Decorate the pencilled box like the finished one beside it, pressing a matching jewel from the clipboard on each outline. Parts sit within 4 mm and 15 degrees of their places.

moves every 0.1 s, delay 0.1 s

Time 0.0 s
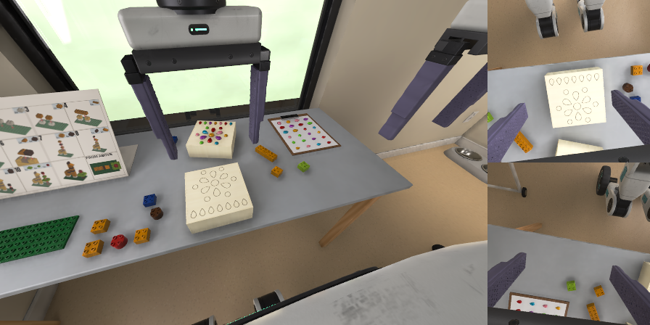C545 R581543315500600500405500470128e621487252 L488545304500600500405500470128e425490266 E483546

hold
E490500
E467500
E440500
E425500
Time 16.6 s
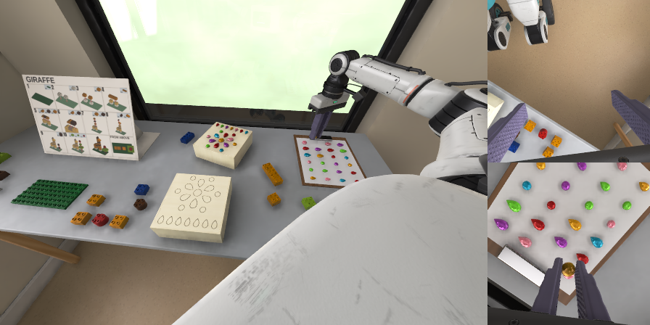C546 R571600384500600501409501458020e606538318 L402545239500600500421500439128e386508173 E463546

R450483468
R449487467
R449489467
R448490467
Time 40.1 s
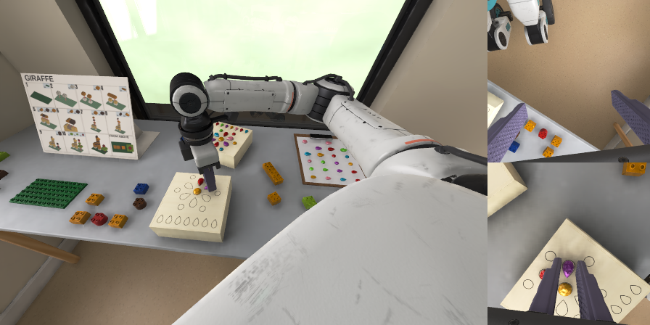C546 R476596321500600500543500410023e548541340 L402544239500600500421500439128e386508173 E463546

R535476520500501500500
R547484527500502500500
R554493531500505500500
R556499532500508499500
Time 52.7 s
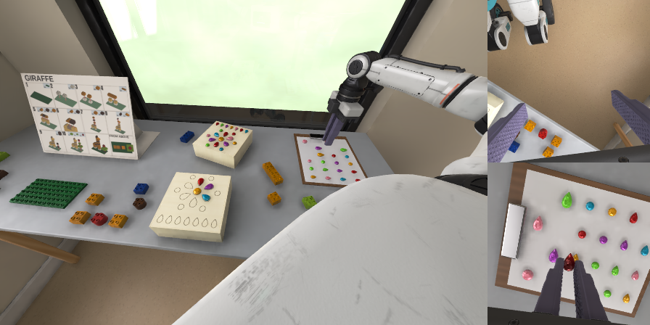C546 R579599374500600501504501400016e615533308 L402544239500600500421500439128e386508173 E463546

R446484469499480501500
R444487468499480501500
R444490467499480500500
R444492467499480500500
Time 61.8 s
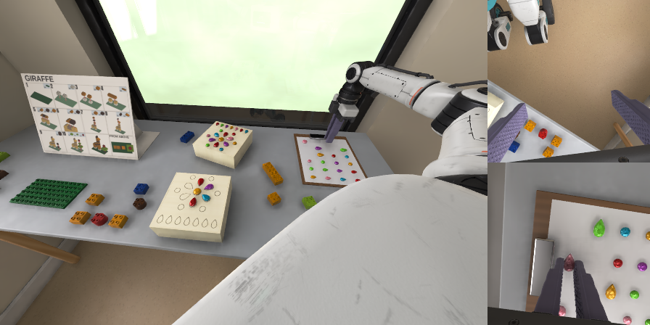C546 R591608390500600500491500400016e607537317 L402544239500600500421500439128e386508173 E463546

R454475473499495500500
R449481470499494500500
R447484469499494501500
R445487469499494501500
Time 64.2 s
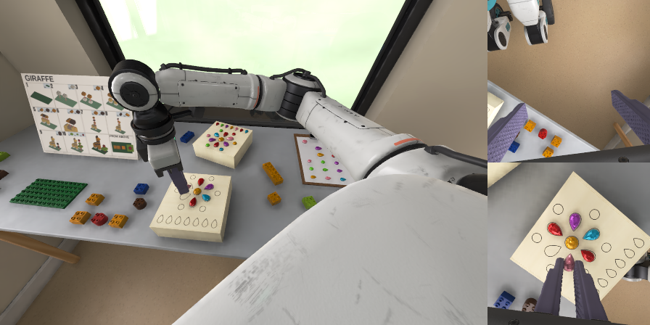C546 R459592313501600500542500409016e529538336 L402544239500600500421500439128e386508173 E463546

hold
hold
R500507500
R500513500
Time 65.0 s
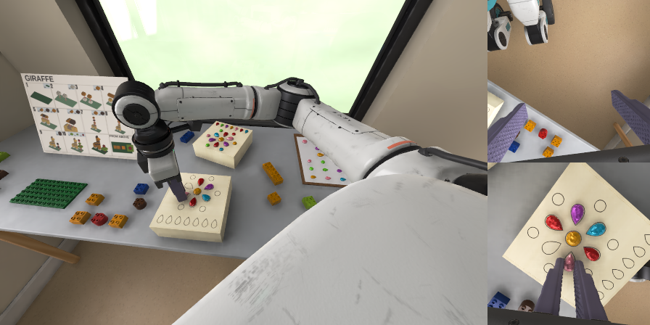C546 R457598312500600500543500410016e528542336 L402544239500600500421500439128e386508173 E463546

R500503501
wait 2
R500503501500500500510
R500503501500500500507
hold
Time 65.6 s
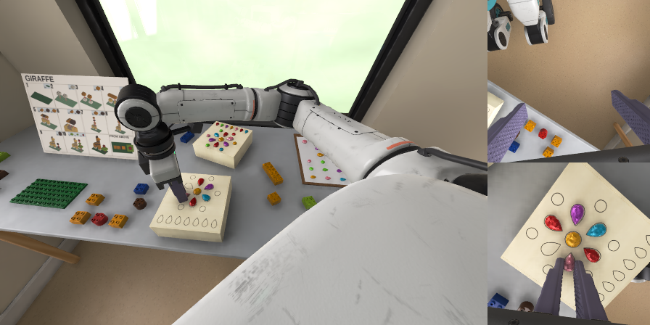C546 R457599312500600500543500410016e528542336 L402544239500600500421500439128e386508173 E463546

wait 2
R500502500
R500498500
R500491500e498492500
R507482504e507488503
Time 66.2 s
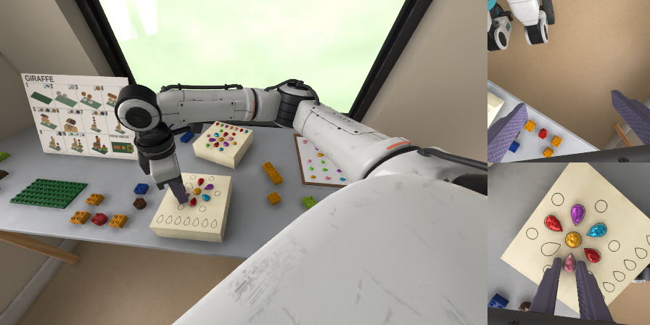C546 R457599312500600500543500410023e528542336 L402544239500600500421500439128e386508173 E463546

R520476511e519488506
R534477519e535489509
R545484525500502500500
R551491529500504499500
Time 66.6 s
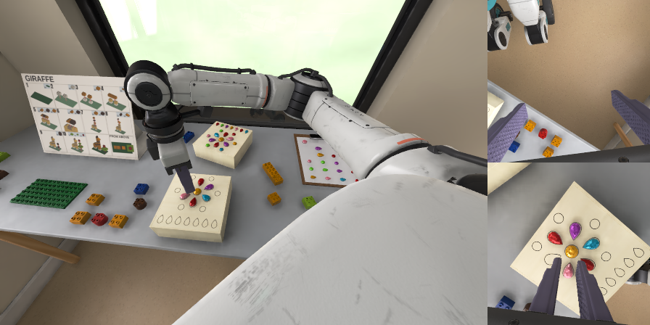C546 R465590317499600500543500410023e536537338 L402544239500600500421500439128e386508173 E463546

R554495531500505499500
R554499531500506499500
R554501530500508500500
R553502530500508500500
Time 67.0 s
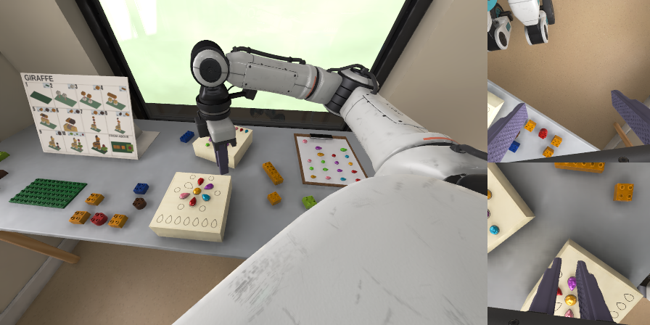C546 R488587330500600500536500407023e561537339 L402543239500600500421500439128e386508173 E463546

R554503530500507499500e552497484
R554504531500507499500
R553506530500508499500
R553506530500508499500
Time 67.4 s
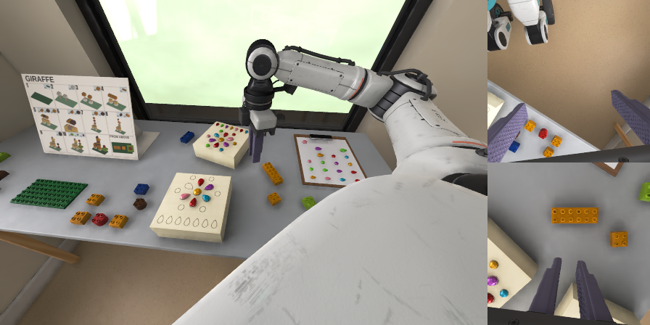C546 R512589344499600500525500403023e585537333 L402544239500600500421500439128e386508173 E463546

R553506531500508499500
R554508531500508499500
R553509530501508500500
R552509530501507500500
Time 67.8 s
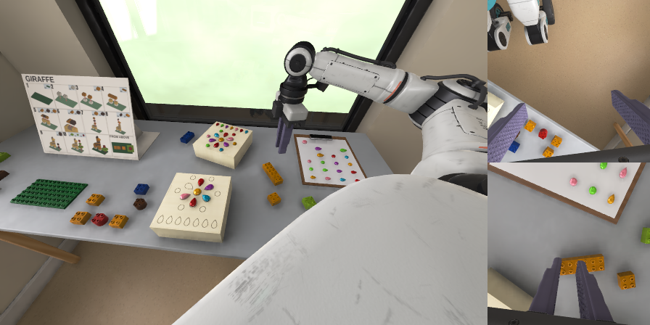C546 R535592357500600499513499401023e601537323 L402544239500600500421500439128e386508173 E463546

R553510530500507499500
R553512530500508499500
R552514530501508500500
R549515528501507500500
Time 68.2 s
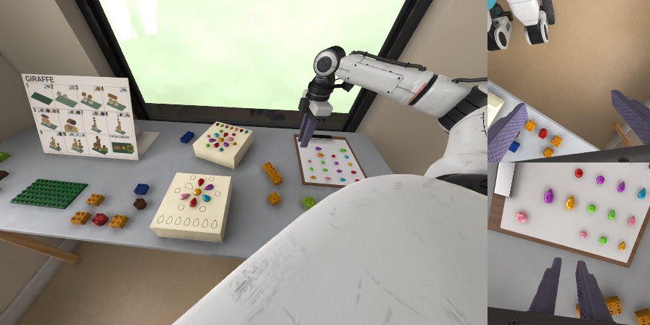C546 R558597370500600499502499400023e609535316 L402544239500600500421500439128e386508173 E463546

R544518525501507499500
R533518519501506499500
R519515511
R508510505500502500500
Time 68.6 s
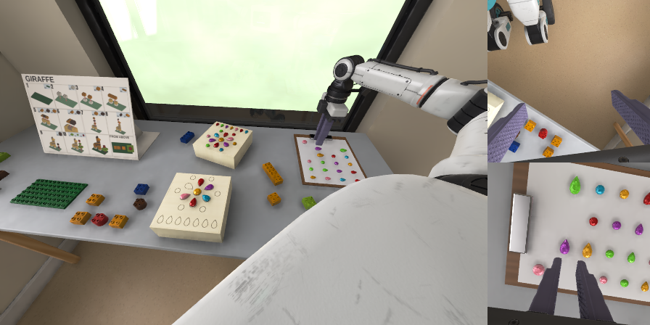C546 R577604381500600500492500400023e610535314 L402544239500600500421500439128e386508173 E463546

hold
R499501501501500499500
R499500500
R500500500500500500500
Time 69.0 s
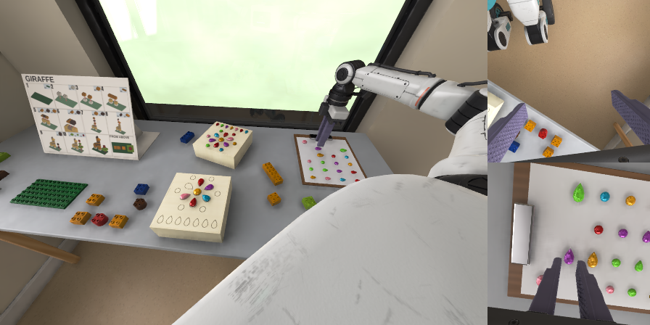C546 R579607383500600500490500400023e610536314 L402544239500600500421500439128e386508173 E463546

hold
hold
R500508500
R500517500
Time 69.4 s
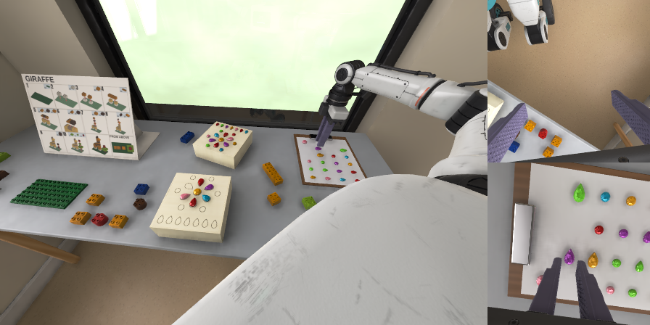C546 R579607383500600500490500400023e610536314 L402544239500600500421500439128e386508173 E463546

R500518500
R500513500
R500507500
R500503500
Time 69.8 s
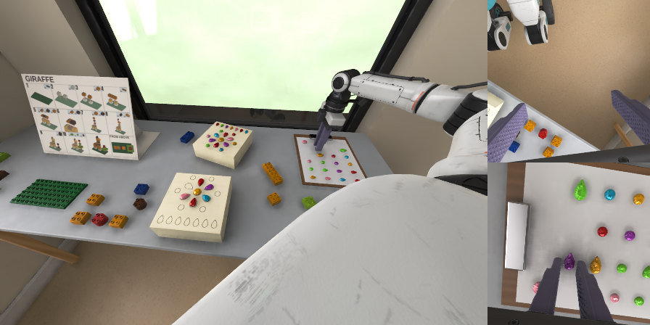C546 R579613383500600500490500400023e609536315 L402544239500600500421500439128e386508173 E463546

hold
hold
R500500500500500500477
hold
hold
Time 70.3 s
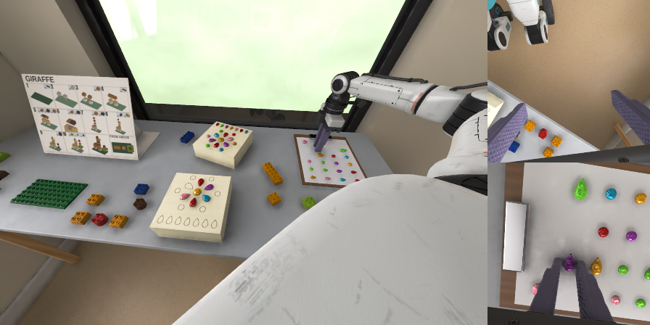C546 R579614383500600500490500400023e609536315 L402544239500600500421500439128e386508173 E463546

hold
hold
hold
R500492500
R498483499
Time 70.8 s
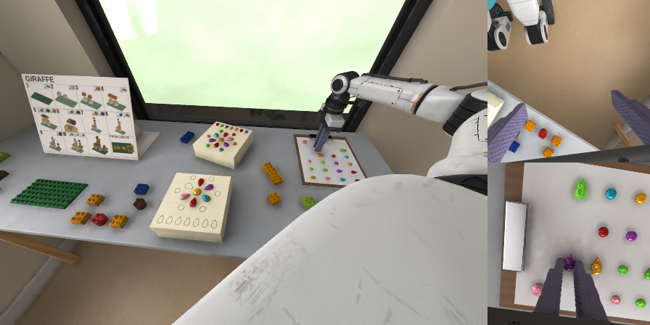C546 R579614383500600500490500400016e609536315 L402544239500600500421500439128e386508173 E463546

R487472493500501500500
R473466486500503500500
R459467480500505500500
R449474476499506500500
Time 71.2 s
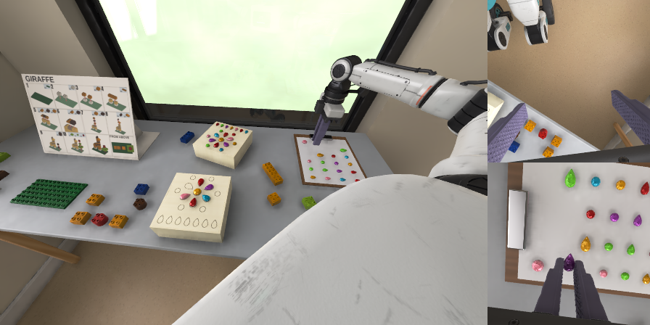C546 R571601379500600501487501401016e610535314 L402544239500600500421500439128e386508173 E463546

R445480473499506500500
R443484472499507500500
R442487472499507501500e480501519 Le501500500
R441489472499507501500
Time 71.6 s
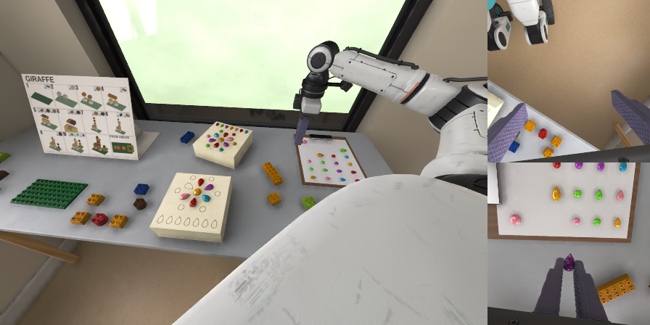C546 R547593367500600501477501403016e605536319 L402544239500600500421500439128e386508173 E463546

R442490472499508501500
R442493471499508500500
R441494471499507500500
R441495471500507501500
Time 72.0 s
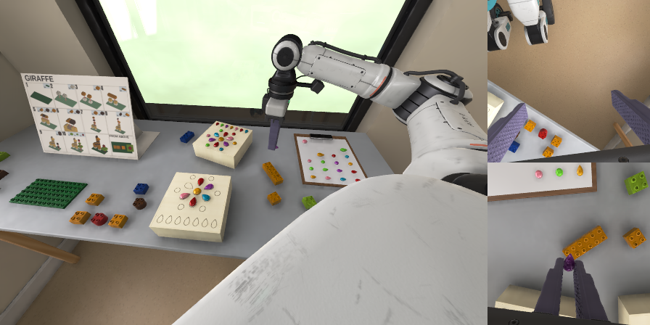C546 R521588354501600500467501406016e593536328 L402544239500600500421500439128e386507173 E463546

R441497471500508501500
R441498471500508501500e449498518
R441499472499507501500
R441499472499507501500
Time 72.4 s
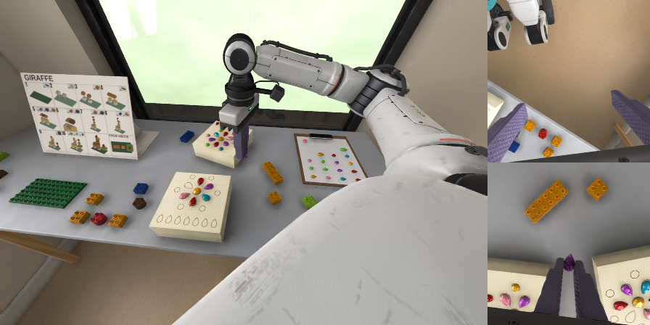C546 R496586341501600500456501410016e571536337 L402543239500600500421500439128e386507173 E463546

R441502472500508501500
R442504472500507501500
R446507473500506501500
R453510477500506501500
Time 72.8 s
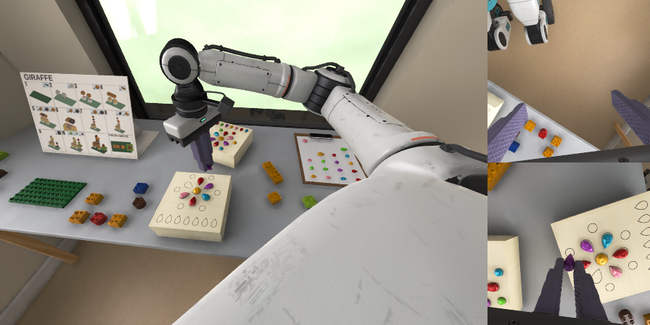C546 R470587329501600500447500415016e546536340 L402543239500600500421500439128e386507173 E463546

R467512485500505501500e471501494
R482511492
R493507497500501501500
hold
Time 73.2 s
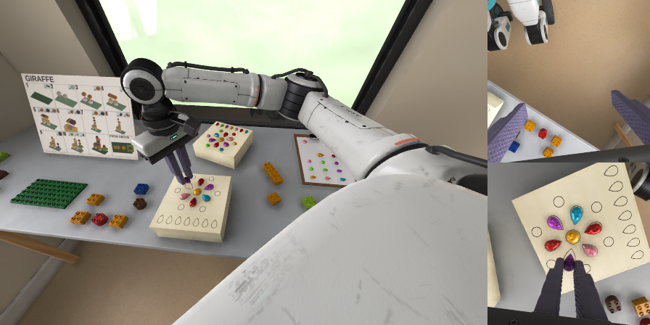C546 R458593323500600500442500418016e531538337 L402544239500600500421500439128e386507173 E463546

hold
hold
R501506500
R501513500
R500514500
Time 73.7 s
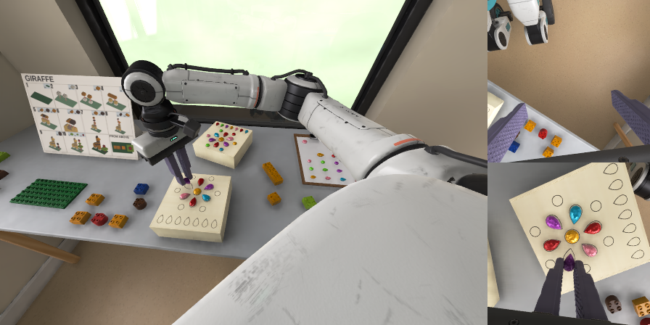C546 R458594323500600500442500419016e531539337 L402544239500600500421500439128e386508173 E463546

R500510500
R500508500
R500506500
R500503500
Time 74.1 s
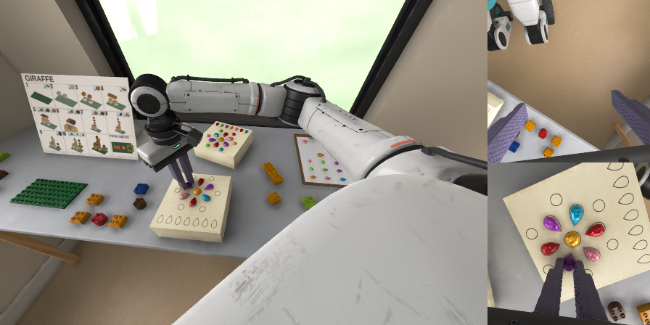C546 R458599323500600500442500419016e531541337 L402544239500600500421500439128e386508173 E463546

hold
hold
R500503500500500500510
R500503500500500500507
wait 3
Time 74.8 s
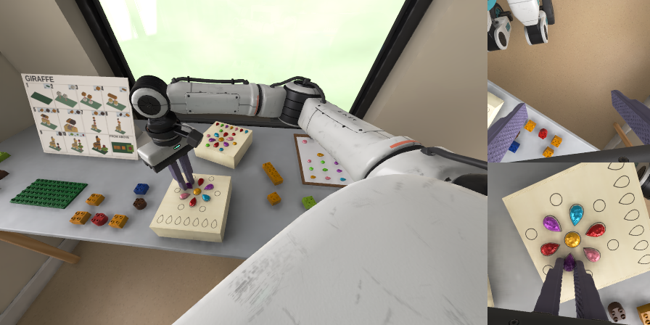C546 R458600323500600500442500419023e531541337 L402544239500600500421500439128e386508173 E463546

hold
R500497500
R500491500
R507482503
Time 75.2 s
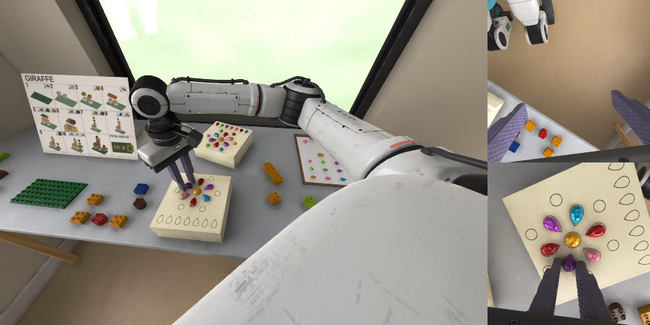C546 R458599322500600500442500419023e531541337 L402544239500600500421500439128e386508173 E463546

R522475507
R537476512500498500500
R550483517500494500500
R557492519500488499500
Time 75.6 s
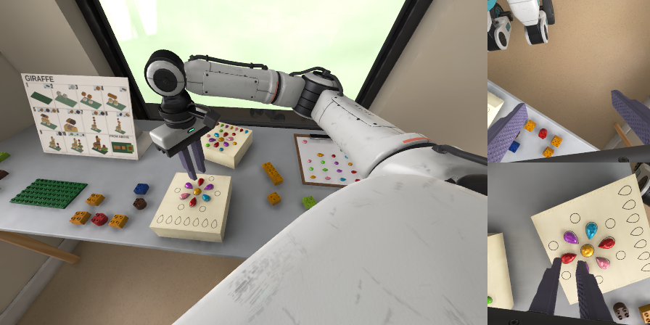C546 R470589326499600500444500417023e540538339 L402544239500600500421500439128e386508173 E463546

R560497519500482499500e560497499
R559500519500478499500
R559501519500476499500
R559503519500476499500
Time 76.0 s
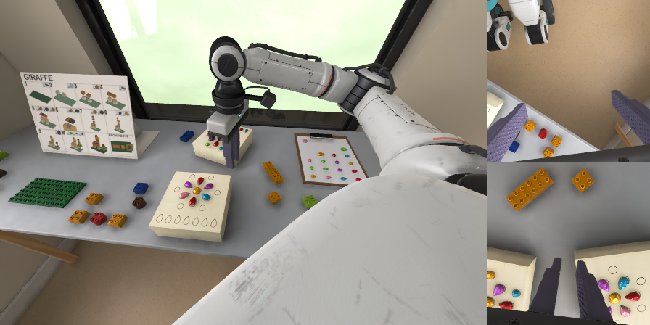C546 R495587335499600500469500405023e566536339 L402543239500600500421500439128e386507173 E463546

R560505519500476499500
R559506519500475499500
R559507519500475499500e549495470
R559508519500475499500
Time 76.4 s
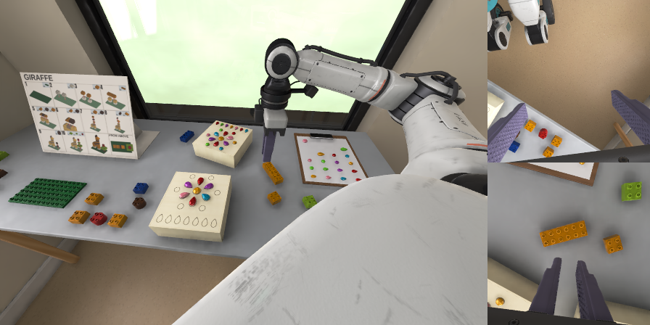C546 R521589344499600500505500400023e591537329 L402543239500600500421500439128e386507173 E463546

R559509519500475499500
R558510519500475499500
R558510519500475500500
R558512519501475500500
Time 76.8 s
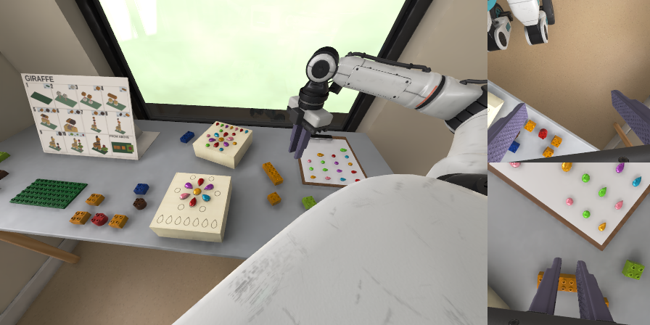C546 R547594352500600499541500409023e609535315 L402544239500600500421500439128e386508173 E463546

R557514519501475499500
R554517518501476499500e514497479
R548519516500478499500
R536518512501482500500
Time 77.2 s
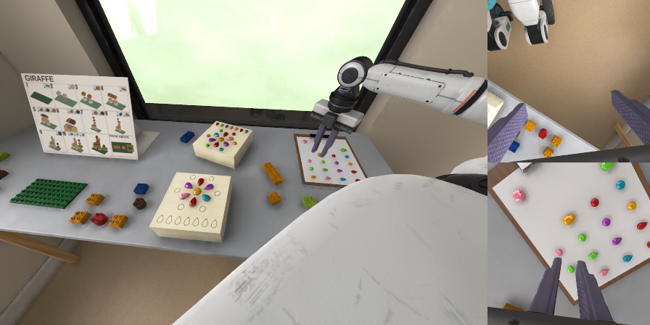C546 R571601360500600500571500429023e618532303 L402544239500600500421500439128e386507173 E463546

R521515507501487500500
R510510503501493499500
R503505501
hold
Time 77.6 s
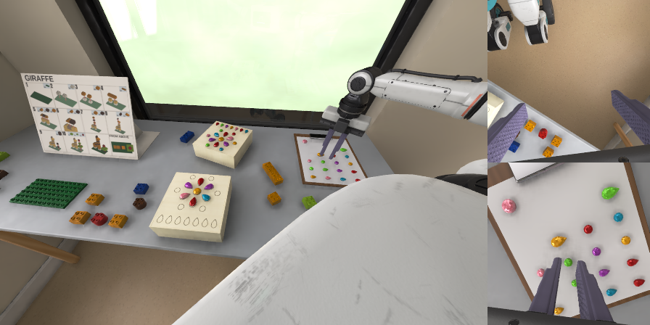C546 R580606363500600500581500441023e620531300 L402544239500600500421500439128e386507173 E463546

R499500500500500500500
hold
R499504500
R499513500
R500517500
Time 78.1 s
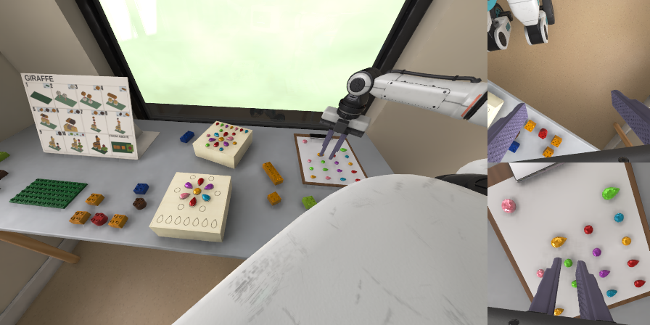C546 R579607363500600500581500442023e620531300 L402544239500600500421500439128e386507173 E463546

R500516500
R500510500
R500505500
hold
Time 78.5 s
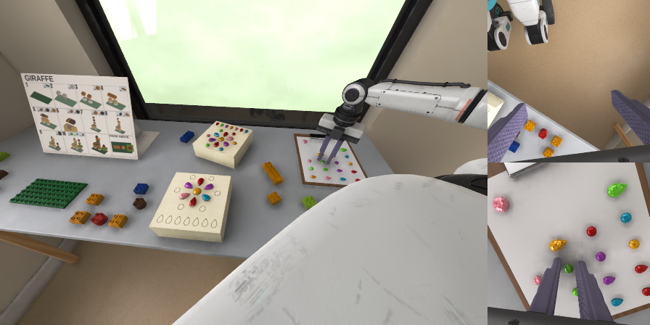C546 R579613363500600500581500442023e619531301 L402544239500600500421500439128e386507173 E463546

hold
R500500500500500500477
hold
hold
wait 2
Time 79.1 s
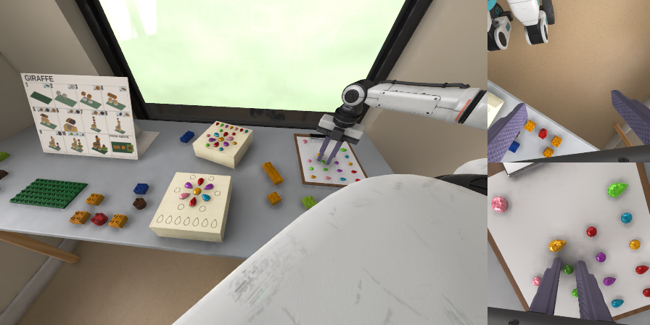C546 R579614363500600500581500442015e619531301 L402544239500600500421500439128e386507173 E463546

hold
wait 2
R500493500
R498485500
R490474497
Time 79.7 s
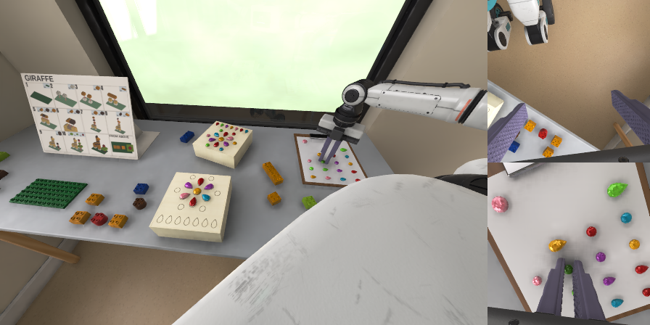C546 R579613363500600500581500442013e619531301 L402544239500600500421500439128e386507173 E463546

R479466493
R465466489
R453471486
R447477484
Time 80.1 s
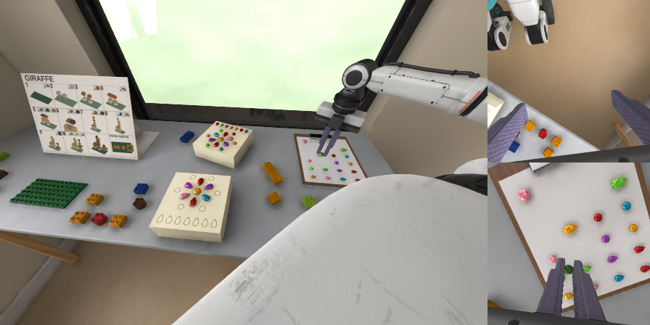C546 R570600360500600501581500442013e619531302 L402544239500600500421500439128e386507173 E463546

R445482483499499500500
R443486482
R443489482
R443491482e467504532 Le500499500
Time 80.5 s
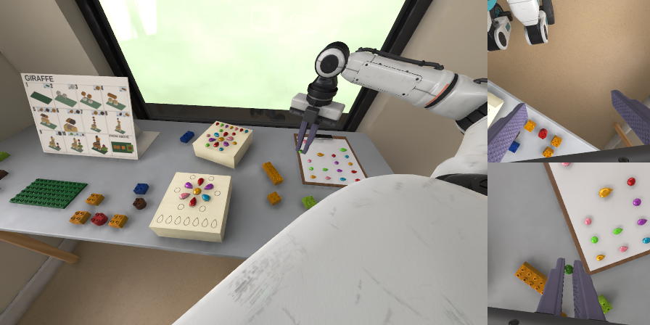C546 R547591353501600500582500442013e610535314 L402544239500600500421500439128e386507173 E463546

R442492482
R442494482
R442497482
R442498482
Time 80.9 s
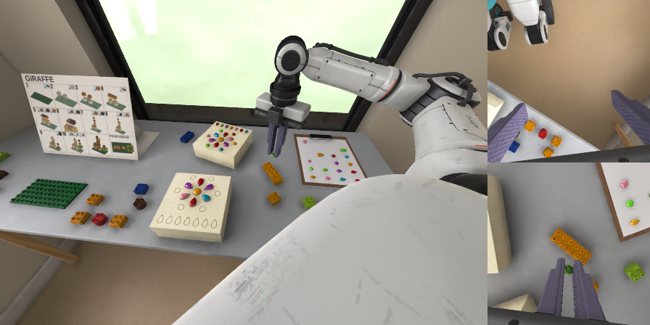C546 R522588345501600500582499442013e593537328 L402544239500600500421500439128e386507173 E463546

R442499482e449500521
R442501482e445498517
R443503483
R448507484500499501500
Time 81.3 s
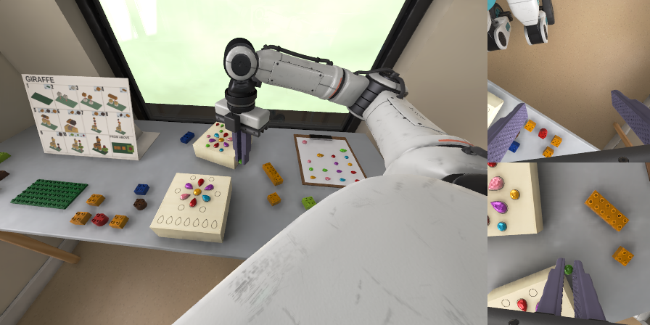C546 R496587337501600500582499442013e569537338 L402544239500600500421500439128e386508173 E463546

R456510486
R471512491
R484511496
R494507498
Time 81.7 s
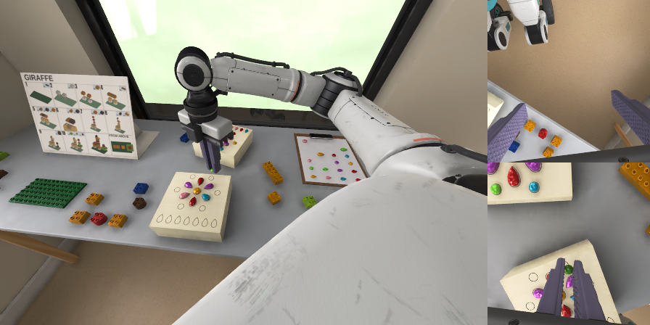C546 R478591330501600500582499443013e550538340 L402543239500600500421500439128e386507173 E463546

hold
hold
hold
R500507501
